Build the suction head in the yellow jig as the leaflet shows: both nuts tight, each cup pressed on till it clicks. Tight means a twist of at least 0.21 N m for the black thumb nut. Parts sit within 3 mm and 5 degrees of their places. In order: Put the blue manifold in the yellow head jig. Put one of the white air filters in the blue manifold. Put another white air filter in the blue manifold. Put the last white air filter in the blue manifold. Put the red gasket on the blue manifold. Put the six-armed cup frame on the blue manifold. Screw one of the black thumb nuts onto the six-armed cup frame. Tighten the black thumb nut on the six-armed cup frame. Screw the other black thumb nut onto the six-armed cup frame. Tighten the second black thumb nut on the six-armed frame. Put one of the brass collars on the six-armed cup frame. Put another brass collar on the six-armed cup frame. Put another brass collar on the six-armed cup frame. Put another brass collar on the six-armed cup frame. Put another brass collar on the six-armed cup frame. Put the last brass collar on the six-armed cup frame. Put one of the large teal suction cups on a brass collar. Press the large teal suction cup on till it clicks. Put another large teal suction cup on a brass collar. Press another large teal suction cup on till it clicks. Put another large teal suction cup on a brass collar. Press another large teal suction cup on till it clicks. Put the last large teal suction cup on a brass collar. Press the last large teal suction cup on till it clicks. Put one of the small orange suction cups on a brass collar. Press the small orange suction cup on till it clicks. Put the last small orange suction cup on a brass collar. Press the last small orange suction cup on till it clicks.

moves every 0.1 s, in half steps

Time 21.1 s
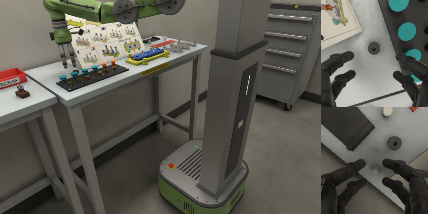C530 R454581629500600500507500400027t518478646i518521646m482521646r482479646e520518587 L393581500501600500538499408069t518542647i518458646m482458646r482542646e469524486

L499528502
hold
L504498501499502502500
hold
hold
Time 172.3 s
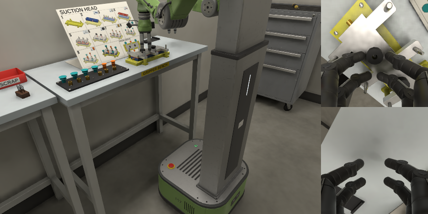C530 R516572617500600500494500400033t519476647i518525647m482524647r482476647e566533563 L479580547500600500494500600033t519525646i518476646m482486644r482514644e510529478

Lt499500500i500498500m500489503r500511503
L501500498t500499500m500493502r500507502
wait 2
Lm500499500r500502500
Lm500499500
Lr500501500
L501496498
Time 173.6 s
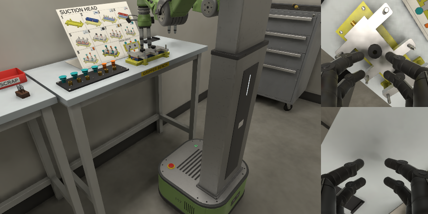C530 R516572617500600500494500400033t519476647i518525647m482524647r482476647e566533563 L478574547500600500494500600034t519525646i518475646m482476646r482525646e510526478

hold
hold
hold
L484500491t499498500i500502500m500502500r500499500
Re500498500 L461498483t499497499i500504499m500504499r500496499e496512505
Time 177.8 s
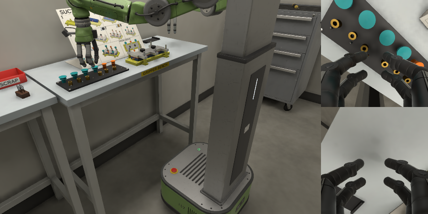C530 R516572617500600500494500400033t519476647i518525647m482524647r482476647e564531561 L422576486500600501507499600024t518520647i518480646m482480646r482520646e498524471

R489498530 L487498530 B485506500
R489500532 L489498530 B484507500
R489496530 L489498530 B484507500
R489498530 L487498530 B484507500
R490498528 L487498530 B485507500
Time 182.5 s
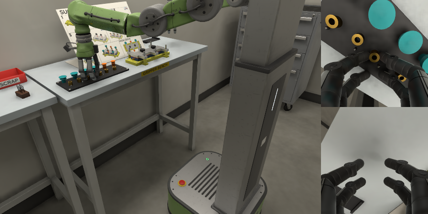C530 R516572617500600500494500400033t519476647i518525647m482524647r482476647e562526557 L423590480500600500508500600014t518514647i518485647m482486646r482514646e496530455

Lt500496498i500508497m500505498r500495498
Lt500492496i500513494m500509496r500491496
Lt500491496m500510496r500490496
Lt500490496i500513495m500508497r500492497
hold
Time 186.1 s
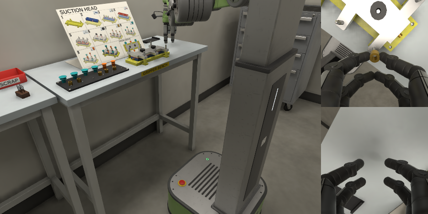C530 R516572617500600500494500400033t519476647i518525647m482524647r482476647e562525557 L510573559500600500508500600011t518514646i518486646m482494643r482506643e519528484

hold
L499498496
L498500493
L498504493
L499506496
L501508498
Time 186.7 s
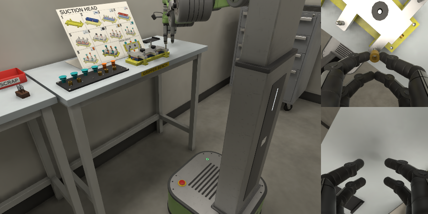C530 R516572617500600500494500400033t519476647i518525647m482524647r482476647e562525557 L509574558500600500508500600011t518514646i518486646m482494643r482506643e519529483

L501508498
L501510498
L499510498
L499510498
L501508496
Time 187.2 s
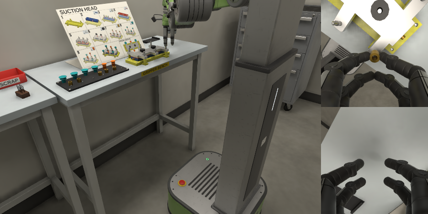C530 R516572617500600500494500400033t519476647i518525647m482524647r482476647e562525557 L509577558500600500508500600011t518514646i518486646m482494643r482506643e519531483

L501510496
L501510496
L499510498
L499508498
L501508498
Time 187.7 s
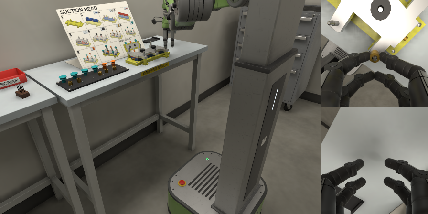C530 R516572617500600500494500400033t519476647i518525647m482524647r482476647e562525557 L509579558500600500508500600011t518514646i518486646m482494643r482506643e519532483

L501508496
L501506496
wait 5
L499500496
hold
hold
Lt500493498i500510497m500503499r500497499
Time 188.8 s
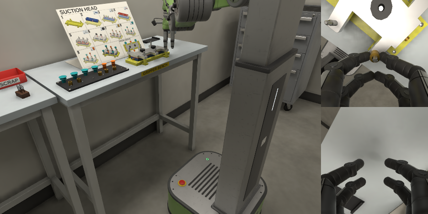C530 R516572617500600500494500400033t519476647i518525647m482524647r482476647e562525557 L509581558500600500508500600012t518515647i518486646m482493644r482507644e519533483

Lt500498500i500503499m500501500r500499500
Lt500501500i500499500m500499500r500501500
Li500499500m500499500r500501500
Lt500502500i500498500m500498500r500502500
Lt500502500i500497500m500497500r500503500
Lt500504500i500495500m500496500r500504500
Lt500505500
hold
Li500499500m500497501r500503501
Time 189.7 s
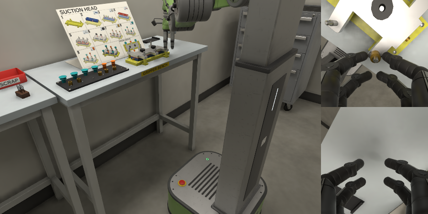C530 R516572617500600500494500400033t519476647i518525647m482524647r482476647e562525557 L509581558500600500508500600023t518520646i518481646m482489644r482511644e519533483

Lt500499500m500494502r500506502
Lt500499500m500493502r500507502
L501494498i500499500m500494502r500506502
L499476498
L497458495m500498501r500502501
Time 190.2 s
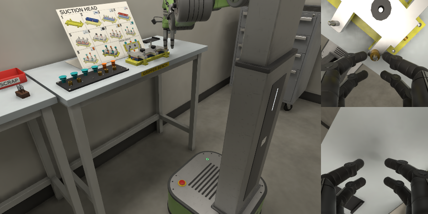C530 R516572617500600500494500400033t519476647i518525647m482524647r482476647e562525557 L509578558500600500508500600024t518520646i518480646m482481646r482519646e519532483

L484454483t500501500
L468458468m500499500r500501500
L441474443m500499500r500501500
L418488424500502500500
L403498411500504500500
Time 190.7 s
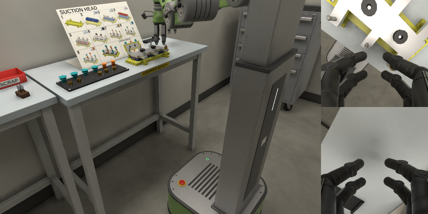C530 R516572617500600500494500400033t519476647i518525647m482524647r482476647e562525557 L495571545500600501509499600025t518521646i518480646m482480646r482520646e516529475

L398500406
L396500405498504501500
L396500405498504501500
L396500405498504501500
L396500405498504501500
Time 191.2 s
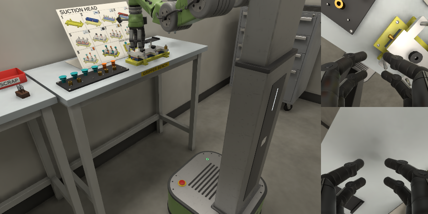C530 R516572617500600500494500400033t519476647i518525647m482524647r482476647e562525557 L471571524501600501512499599025t518521646i518480646m482480646r482520646e513528461

L396500405498504501500
L396502405498504501500e475496486
L396500405499504502500e469496491
L396500405499504502500e462494493
L396500405498504501500e454492495
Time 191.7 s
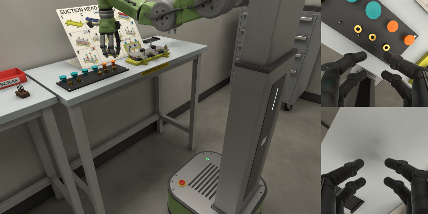C530 R516572617500600500494500400033t519476647i518525647m482524647r482476647e562525557 L442571497501600501516499599025t518521646i518480646m482480646r482520646e506526457

L398504406498504501500
L403510411499504502500
L411518418499504502500
L424530430
L439540445499502504500
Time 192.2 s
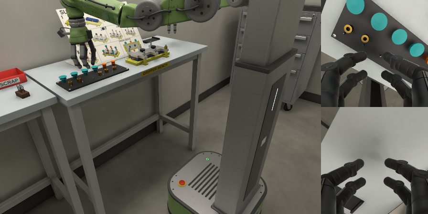C530 R516572617500600500494500400033t519476647i518525647m482524647r482476647e562525557 L419576477502600501518499598025t518521646i518480646m482480646r482520646e492525455

L462546464
L483542480
L494526492
hold
hold
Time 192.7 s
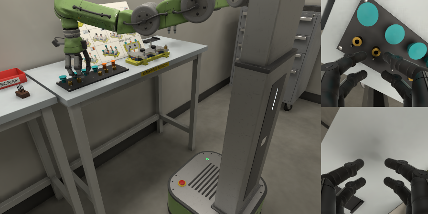C530 R516572617500600500494500400033t519476647i518525647m482524647r482476647e562525557 L415583473500600500519500598025t518521646i518480646m482480646r482520646e489528454

hold
hold
hold
L504500501
hold
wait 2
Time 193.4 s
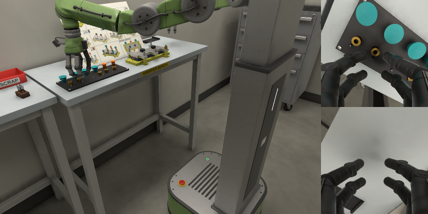C530 R516572617500600500494500400033t519476647i518525647m482524647r482476647e562525557 L415583473500600500519500598025t518521646i518480646m482480646r482520646e490528454

L502508501
L504518501500502500500
L504522501
L502522501
L500518500
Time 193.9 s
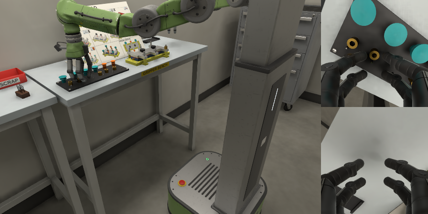C530 R516572617500600500494500400033t519476647i518525647m482524647r482476647e562525557 L415588474500600500520500598025t518521646i518480646m482480646r482520646e490530454

L502512499
L502506499
hold
hold
hold
Lt500495500i500505500m500505500r500496500
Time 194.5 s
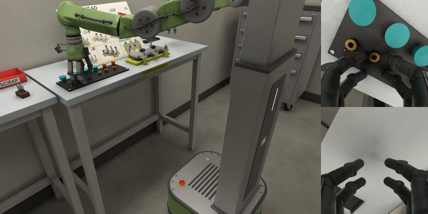C530 R516572617500600500494500400033t519476647i518525647m482524647r482476647e562525557 L415590474500600500520500598025t518521646i518480646m482480646r482520646e490531454

hold
Lr500495500
Lt500495500i500505500m500505500r500495500
Li500504500r500495500
Lt500497499i500505499m500504499r500496499
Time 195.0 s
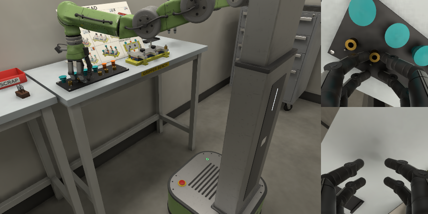C530 R516572617500600500494500400033t519476647i518525647m482524647r482476647e562525557 L415590474500600500520500598013t518514647i518485647m482487646r482513646e490531454

Lt500495497i500509496m500508496r500493496
Lt500492496i500513494m500511495r500489495
Lr500491496
Lt500491497m500506498
hold
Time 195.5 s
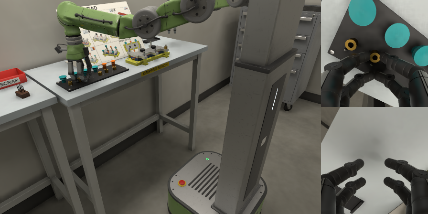C530 R516572617500600500494500400033t519476647i518525647m482524647r482476647e562525557 L415590474500600500520500598011t518514646i518487646m482494643r482507643e490531454

hold
L502488499
L502468501
L505452504
L511442513
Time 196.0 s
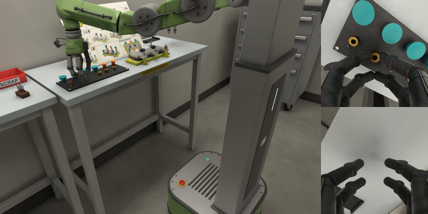C530 R516572617500600500494500400033t519476647i518525647m482524647r482476647e562525557 L416583474500600500520500598011t518514646i518487646m482494643r482507643e490529454

L522442525498500499500
L532446540
L544454556
L552462571
L561472584
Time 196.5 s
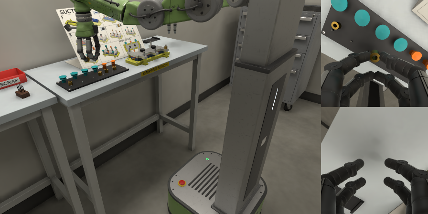C530 R516572617500600500494500400033t519476647i518525647m482524647r482476647e562525557 L425571489499600499520501598011t518514646i518487646m482494643r482507643e494524458

L568478595
L574484598
L575492601
L576496603
L576498605
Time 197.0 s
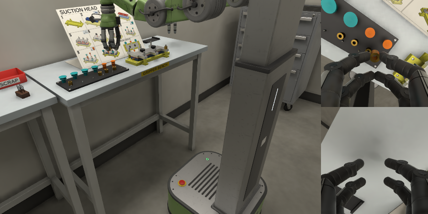C530 R516572617500600500494500400033t519476647i518525647m482524647r482476647e562525557 L444568515500600499520501598011t518514646i518487646m482494643r482507643e500524465

L576498603
L576498603
L576498603
L574500603
L574500603
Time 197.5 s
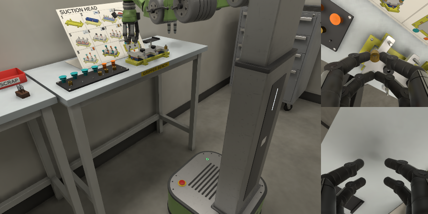C530 R516572617500600500494500400033t519476647i518525647m482524647r482476647e562525557 L464568543500600498520502598011t518514646i518487646m482494643r482507643e503524478

L576498605
L576498605
L574498603
L570500597
L564504587
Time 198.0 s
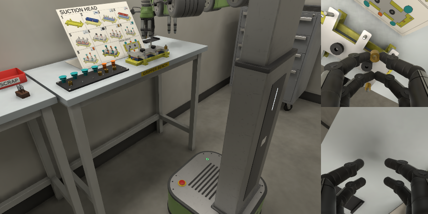C530 R516572617500600500494500400033t519476647i518525647m482524647r482476647e562526557 L481568568500600498520502598011t518514646i518487646m482494643r482507643e506521497

L550512566
L528522539
L510522515
L501512502
hold
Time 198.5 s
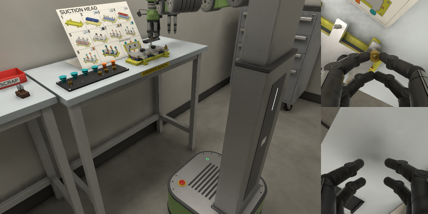C530 R516572617500600500494500400033t519476647i518525647m482524647r482476647e562526557 L489573578500600499520501598011t518514646i518487646m482494643r482507643e508520504

hold
L499500498502500501500
hold
L501498496
hold
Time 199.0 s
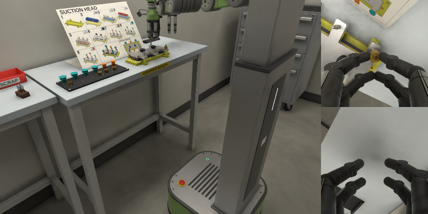C530 R516572617500600500494500400033t519476647i518525647m482524647r482476647e562525557 L489573578500600500520500598011t518514646i518487646m482494643r482507643e508521504

hold
hold
hold
L497498495
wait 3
L501498496
L502500494
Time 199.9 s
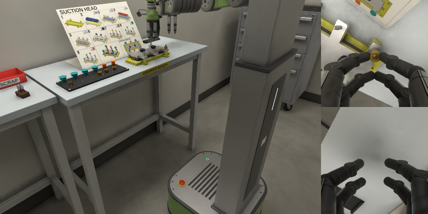C530 R516572617500600500494500400033t519476647i518525647m482524647r482476647e562525557 L488573578500600500520500598011t518514646i518487646m482494643r482507643e508521504

L502504494
L499508496
L499510498
L499508498t500491496i500511496
L501510496
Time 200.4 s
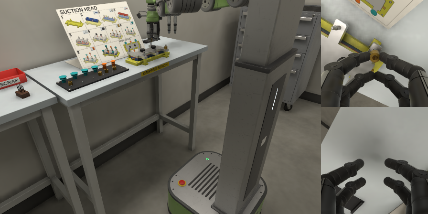C530 R516572617500600500494500400033t519476647i518525647m482524647r482476647e562525557 L488575578500600500520500598011t518514646i518487646m482494643r482507643e508522503

L501510496
L501510496
L501510496
L499510496
L499510496
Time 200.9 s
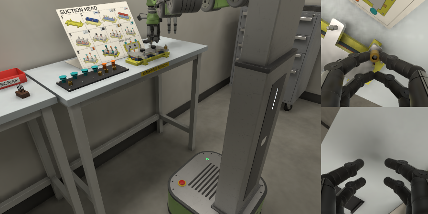C530 R516572617500600500494500400033t519476647i518525647m482524647r482476647e562525557 L488578577500600500520500598011t518513646i518486646m482494643r482507643e508524503

L501510496
L501510496
L501508496
hold
hold
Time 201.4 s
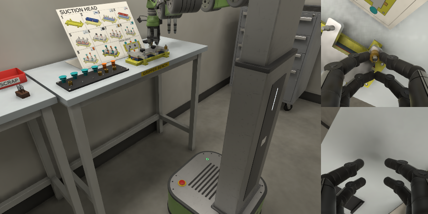C530 R516572617500600500494500400033t519476647i518525647m482524647r482476647e562525557 L488581577500600500520500598011t518513646i518486646m482494643r482507643e509525503

hold
Lt500496498i500506498m500502499r500498499
Lt499500500i500501500m500501500r500499500
Lt500501500i500499500m500499500r500501500
Lt500501500i500498500m500498500r500502500
Lt500502500i500498500m500497500r500502500
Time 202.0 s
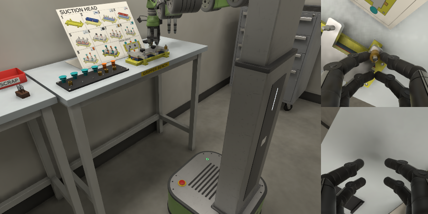C530 R516572617500600500494500400033t519476647i518525647m482524647r482476647e562525557 L488581577500600500520500598014t518515646i518485646m482493644r482508644e509525503

Lt500502500i500497500m500497500r500503500
L499498498t500505500i500496500m500492501r500507501
Lt500503500i500496500m500491502r500509502
Lt500502500m500491502r500508502
Lt500501500m500494502r500506502
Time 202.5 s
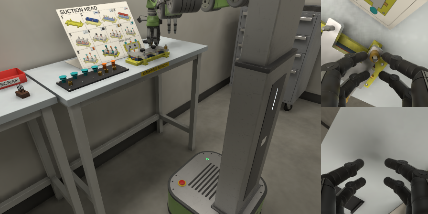C530 R516572617500600500494500400033t519476647i518525647m482524647r482476647e562525557 L488581577500600500520500598023t518520646i518480646m482484645r482517645e508524503

hold
Lm500498501r500502501
L501488496
L501468496
L495454490
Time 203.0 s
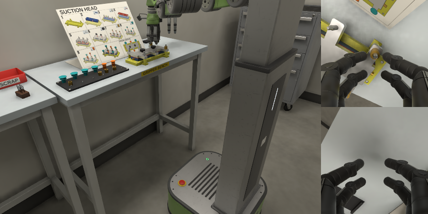C530 R516572617500600500494500400033t519476647i518525647m482524647r482476647e562525557 L488577577500600500520500598025t518520646i518480646m482480647r482520646e509524503

L484452475
L465464448
L444480421
L431494401498502499500
L423500390498504499500
